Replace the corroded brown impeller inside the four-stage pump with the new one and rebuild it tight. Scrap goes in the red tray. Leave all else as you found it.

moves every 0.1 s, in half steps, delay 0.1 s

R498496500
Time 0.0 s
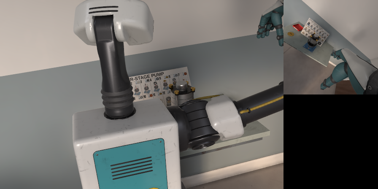C525 R610570499500600500478500597096t515488623i521606624m504606625r487607622l472604602e609573415

hold
Ri501500500r500489501l500498501
Ri502500500m501500500r500458494l502476507
Rm502500500r502436467l506446496
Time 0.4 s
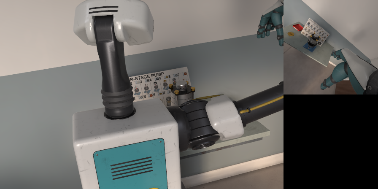C525 R610570499500600500478500597096t515488623i522605624m504606625r487592623l472599605e609572415

Rm502500500r503448447l507438468
Ri501500500r502476454l504461454
Rr501496475l501488464
Rl501500483
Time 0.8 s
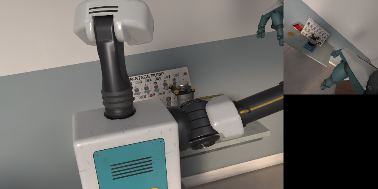C525 R610570499500600500478500598096t515488623i524605624m506606625r490540570l478539566e609572415

Rr500500498l501500495
R496492499r500500498e500500502
R496480499l500500498e500484500
R496462499e501462496
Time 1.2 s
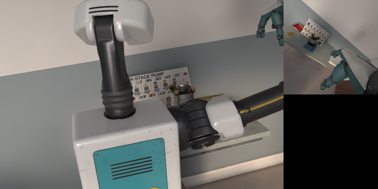C525 R610569499500600500478500597096t515488623i524605624m506606625r490540567l479539561e609571415

R498446500e498436487
R498436500e496414481
R498434502e492406478
R496442501e496430489
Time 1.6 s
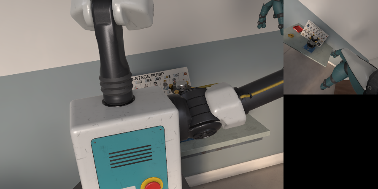C525 R610557498500600500478500598096t515488623i524605624m506606625r490540566l479539560e608555410

R495450503e500450498
R497454504e502458502
R497454504e502454502
R497456504e503464505
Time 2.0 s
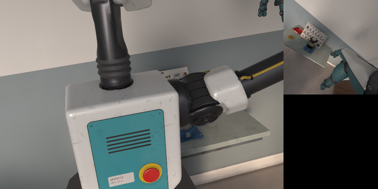C525 R610548498500600500478500598096t515488623i524605624m506606625r490540566l479539560e608544410

R495466503e509492516
hold
hold
hold
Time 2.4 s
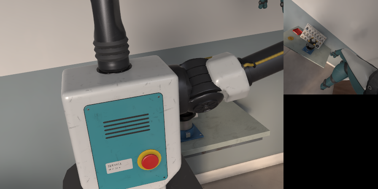C525 R610544499500600500478500598096t515488623i524605624m506606625r490540566l479539560e609543412

hold
hold
hold
hold
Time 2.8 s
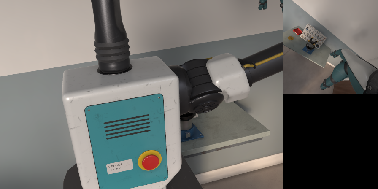C525 R610544499500600500478500598096t515488623i524605624m506606625r490540566l479539560e609543411

B499498502
B499496504
B498493506
B497491508
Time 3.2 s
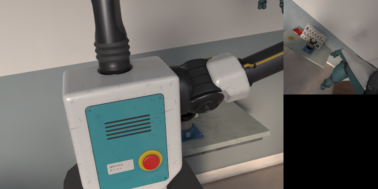C525 R610544500500600500477500597096t515488623i524605624m506606625r490540566l479539560e610543413

B496489510
B496487512
B495485513
B495482516
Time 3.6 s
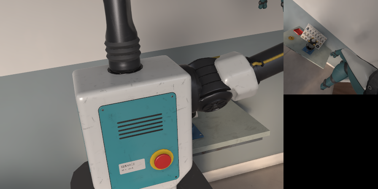C525 R612544503500600500474500597096t515488623i524605624m506606625r490540566l479539560e615543416

B494480518
B493478520
B492477521
B492474523
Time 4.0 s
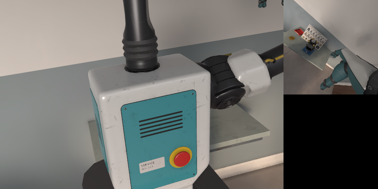C525 R615544510500600500468500595096t515488623i524605624m506606625r490540566l479539560e622542423

B492473524
B492471526
B491469528
B490468529
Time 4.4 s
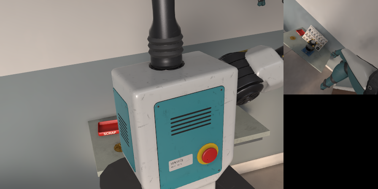C525 R618544518500600500461500592096t515488623i524605624m506606625r490540566l479539560e632542432

B490466530
B490465531
B489464532
B489462534
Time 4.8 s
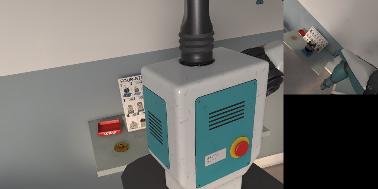C525 R620544529500600500453500588096t515488623i524605624m506606625r490540566l479539560e642542444

B489461535
B489460536
B488460536
B488459537
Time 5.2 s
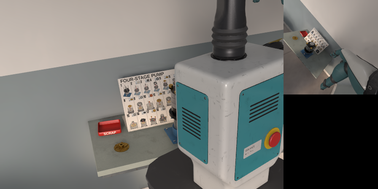C525 R623544541500600500445500583096t515488623i524605624m506606625r490540566l479539560e653542459

B487457538
B487457538
B487457539
B488458538
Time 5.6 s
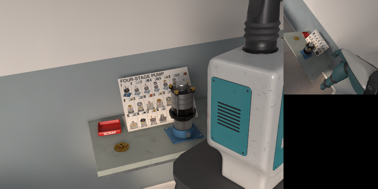C525 R624544554500600500436500577096t515488623i524605624m506606625r490540566l479539560e662542476

B488456539
B488456539
B488457538
B488458538
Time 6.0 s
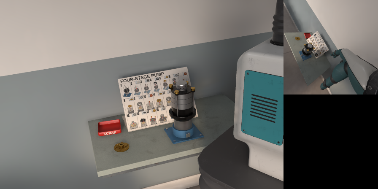C525 R623544568500600500428500569096t515488623i524605624m506606625r490540566l479539560e670542494

B487457538
B487458538
B488459537
B489459537
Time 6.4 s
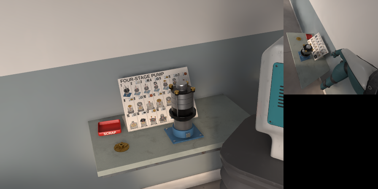C525 R620544580500600500421500561096t515488623i524605624m506606625r490540566l479539560e675542513

B489460536
B488460535
B489462534
B489463533
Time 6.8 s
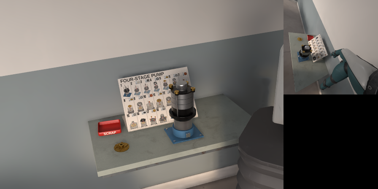C525 R617544593500600500415500552096t515488623i524605624m506606625r490540566l479539560e679542531

B490465532
B490467530
B490468529
B490469527
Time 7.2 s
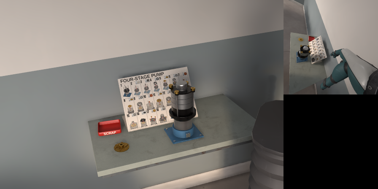C525 R613544603500600500411500545096t515488623i524605624m506606625r490540566l479539560e680542547

B491471526
B492473525
B493474523
B493476522
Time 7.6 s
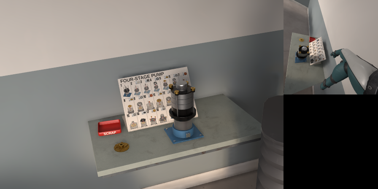C525 R609544610500600500408500538096t515488623i524605624m506606625r490540566l479539560e680542560

B493478519
B494480518
B495482516
B495485514
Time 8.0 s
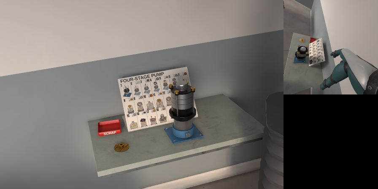C525 R606544616500600500406500533096t515488623i524605624m506606625r490540566l479539560e679542569

B495487512
B496489510
B497491508
B498494506
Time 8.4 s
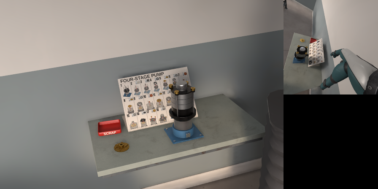C525 R604544619500600500405500530096t515488623i524605624m506606625r490540566l479539560e679542574

B499496504
hold
hold
hold
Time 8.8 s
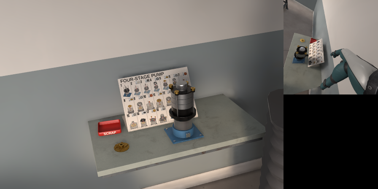C525 R603544620500600500405500530096t515488623i524605624m506606625r490540566l479539560e679542575

hold
hold
R489486506500502500500t500503501i500496501m500496500
R475474515500504500500t500512501i500485501m500488500
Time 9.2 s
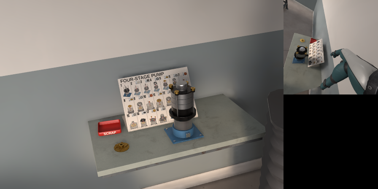C525 R603544620500600499405500530096t515488623i524605625m506606625r490540566l479539560e679540574

R459458523500508498500m500488500
R446452526500510500500t500513500i500490500m500488500
R437454531502512500500t500506501i500499500m500497500
R423484542502516502500t501524500i499490500m500488499r500501498l500501498
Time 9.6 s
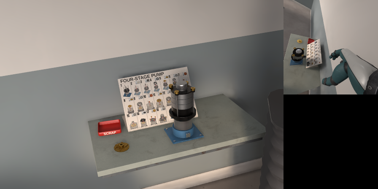C525 R595536626501600499407501535073t515503624i524590626m506592625r490540566l479539560e669513564

R413524550502520502500t500501500i500499500m500498500r500501500l501500500
R424574546502522500500
R445608534502520500500r500500501l500500501
R463626523500516502500
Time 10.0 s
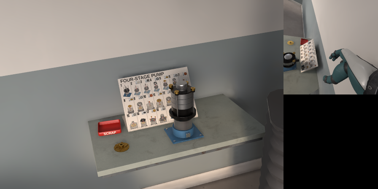C525 R580548635501600500412501548069t515505625i523589626m506589625r490541566l479539560e655512566

R470628519500516502500
R468628516502516500500
R465628514502516500500
R462628515502514500500
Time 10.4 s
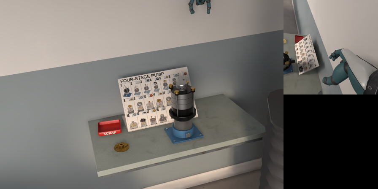C525 R574573639500600500418500557070t515504624i524589626m506590625r490540566l478539560e656523573

R464628517500516500500
R466628518502516500500
R466628518502516502500
R466628516502516502500
